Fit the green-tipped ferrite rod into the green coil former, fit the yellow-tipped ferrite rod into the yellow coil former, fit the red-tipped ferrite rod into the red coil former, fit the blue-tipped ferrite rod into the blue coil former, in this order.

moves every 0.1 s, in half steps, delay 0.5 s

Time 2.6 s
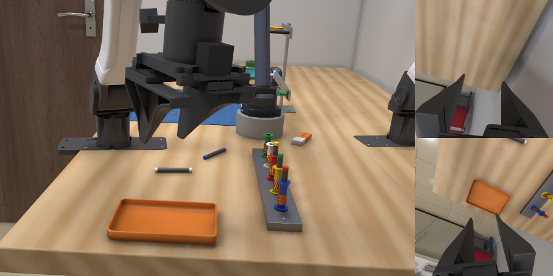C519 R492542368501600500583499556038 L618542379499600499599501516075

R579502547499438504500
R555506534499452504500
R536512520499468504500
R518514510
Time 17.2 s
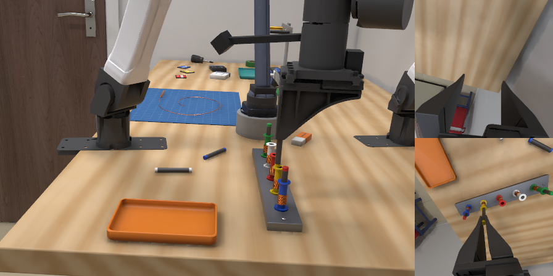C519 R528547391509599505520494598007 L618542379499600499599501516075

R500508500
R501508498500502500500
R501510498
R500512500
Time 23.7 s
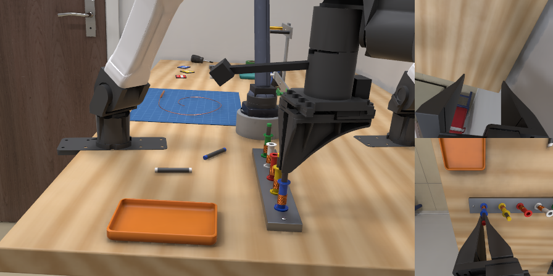C519 R528553379508600505488496599007 L618542379499600499599501516075

R494492614502504501500
R496508594502504501500
R498522570500504500500
R500526543500504500500
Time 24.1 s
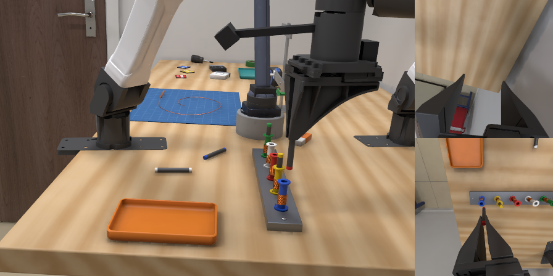C519 R530541384510599504488497599007 L618542379499600499599501516075

R502524523
R505516507497504497500
hold
hold
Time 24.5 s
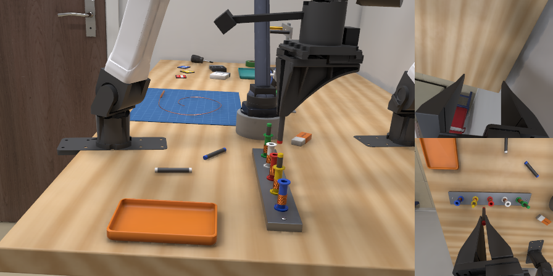C519 R529541399507600506486495599007 L618542379499600499599501516075

hold
R504504495
R504506495
R504510495499500502500
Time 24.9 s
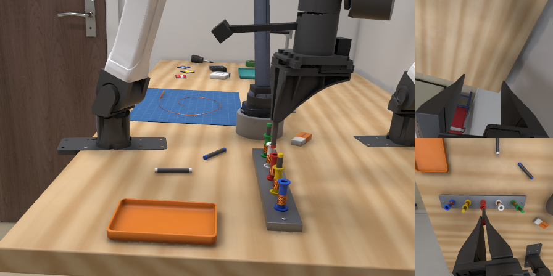C519 R528545404506600507487494599007 L618542379499600499599501516075

R504512495500500503500
R503514497
R503512497502500504500
R501512498
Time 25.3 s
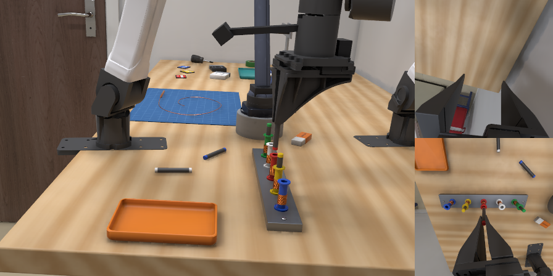C519 R529545404507600506487495599007 L618542379499600499599501516075

R500514497502500504500
hold
R500508497500500503500
hold
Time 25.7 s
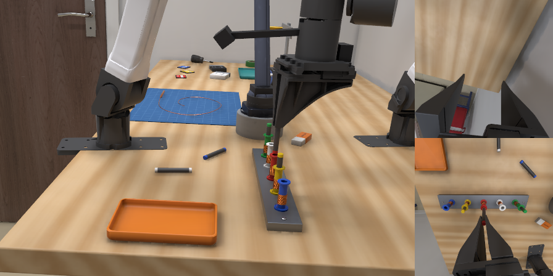C519 R529547403506600507487494599007 L618542379499600499599501516075

hold
R502506501497500495500
R503510503494498489500
R503520503495498488500
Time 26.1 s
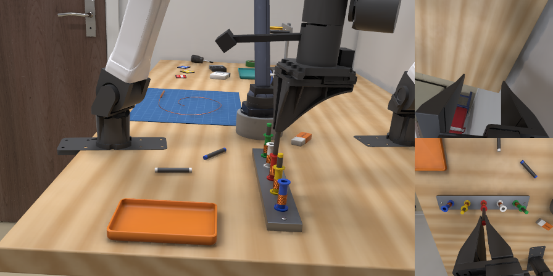C519 R529548403504600508488493599007 L618542379499600499599501516075

R504528501
R503536500
R501540498498500499500
R500532497
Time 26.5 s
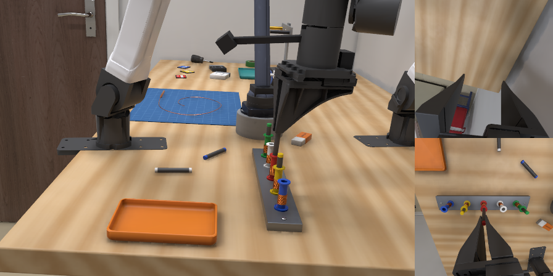C519 R529549403504600508488493599007 L618542379499600499599501516075

R500524494500502500517
hold
R500510497
hold
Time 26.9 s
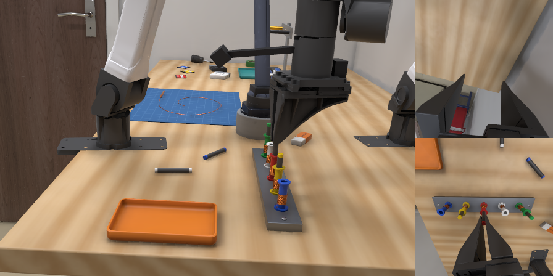C519 R529553404508600506487495599007 L618542379499600499599501516075

hold
hold
R493486508502504504500
R485468514505512507500
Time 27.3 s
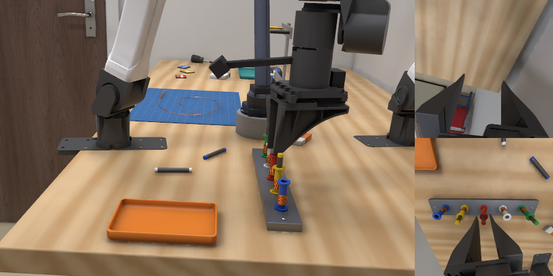C519 R528556403508600506488495599024 L618542379499600499599501516075

R483456522511530509500
R479454530518550510500
R474468539525570514500
R469484545531584519500
R467496548534594522500
R469502548537600521500
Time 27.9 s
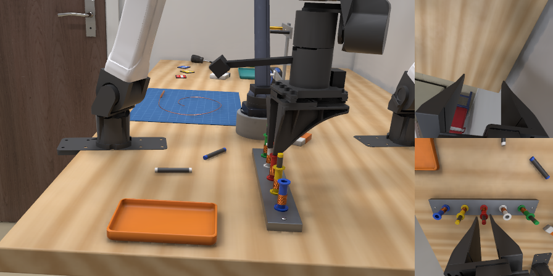C519 R529555404508600506488495599024 L618542379499600499599501516075

R472504547536602520500
R479504545535604517500
R483500544534604516500
R487498539534604513500
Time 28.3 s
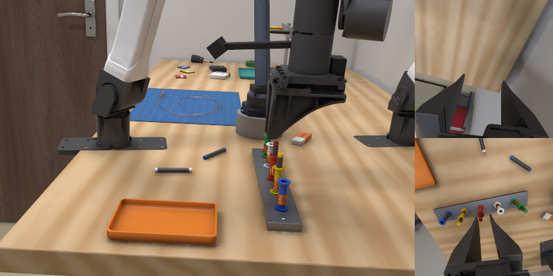C519 R526550406506599512513488598024 L618542379499600499599501516075

R490500536534604513500
R491500535534602513500
R490500533534602513500
R491498532534602513500
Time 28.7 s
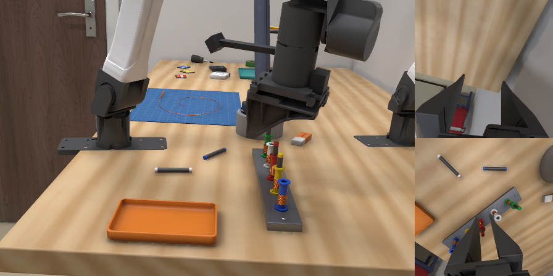C519 R521552411504597525555477580024 L618542379499600499599501516075

R488498529534602513500
R489498528534602513503
R488498526534600513500
R488500524534598513500
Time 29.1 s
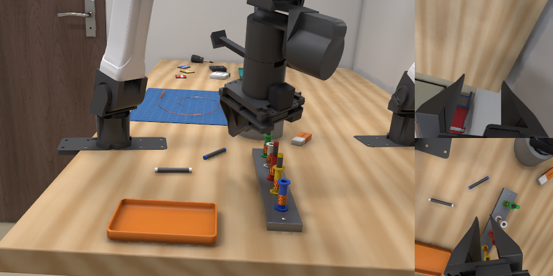C519 R516552416511593536587474542024 L618542379499600499599501516075

R489502519529592509500
R491508513526584507500
R494520510520570504500
R496534510517554504500
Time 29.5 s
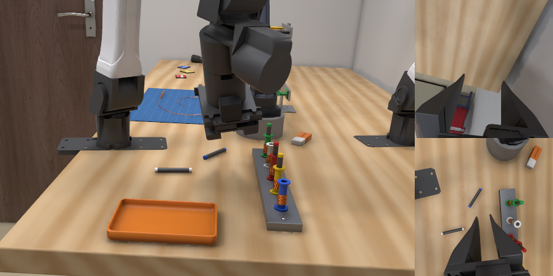C519 R510553422524588542597479488027 L618542379499600499599501516075

R500536506513536503500
R504532501
R508520494504512498500
hold
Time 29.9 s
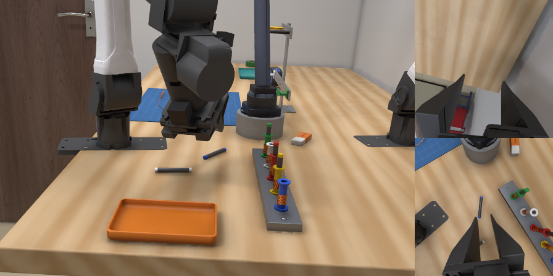C519 R506554426535584541586488451027 L618542379499600499599501516075

hold
hold
R505510494497500495500
R504522493495498493500
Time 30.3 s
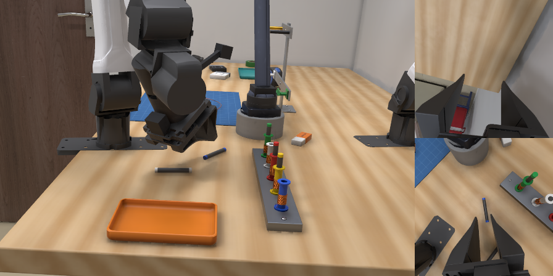C519 R504559428540582540574496433027 L618542379499600499599501516075

R502532494
R502536494497496495500
R502530494
R502522494
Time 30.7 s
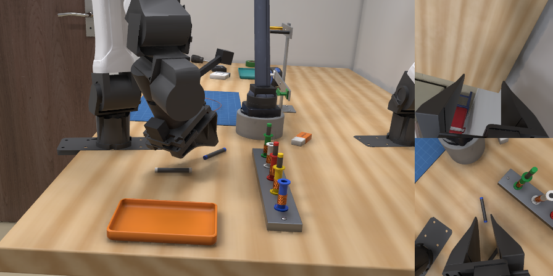C519 R505560427541582539573496432027 L618542379499600499599501516075

R503514497497498495500
hold
hold
R503502497500500497473
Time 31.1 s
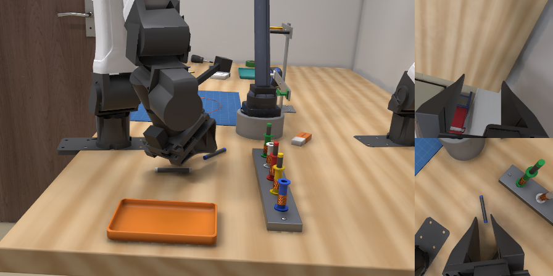C519 R505564427541582540573496432027 L618542379499600499599501516075

hold
hold
hold
R505502494
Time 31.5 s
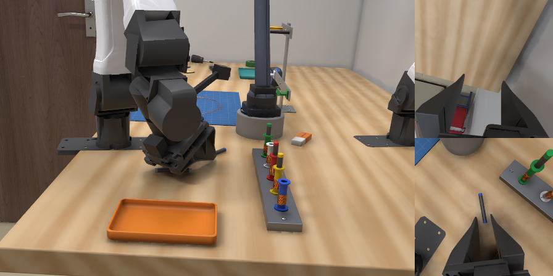C519 R504567427542582540573495432027 L618542379499600499599501516075

hold
hold
R497488500499498502500
R490474502497494503500
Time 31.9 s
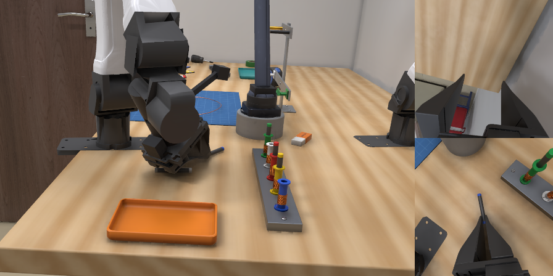C519 R504567428542581541573496432007 L618542379499600499599501516075

R496458486480484504500
R502450470461472503500
R515452449439460503500
R525460432423452500500
R530466420413448499500
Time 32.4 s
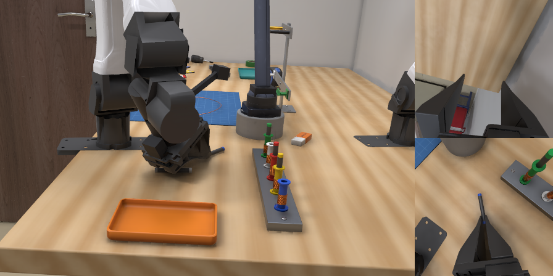C519 R504567427542581540573496432007 L618542379499600499599501516075

R533470412408446500500
R535470404403446499500
R538468398402446497500
R540464392400444496500
